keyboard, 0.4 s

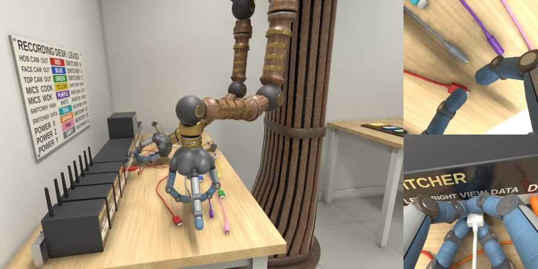R -328 391 1127, -91 38 -20, 18 75 63, 9, tips 0 -14 176, 13 -8 177, -2 15 177, -14 3 176. L -36 382 662, 0 100 0, 99 0 13, 23, tips 0 22 163, 146 0 157, 0 -22 163, -146 0 158. Base. Camera 436, -1 25 97, 100 3 0

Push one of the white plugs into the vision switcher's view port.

R> d6 r3 s2 x8 thumb 0 -4 3 index 5 0 4 middle 0 5 4 ring -5 0 4
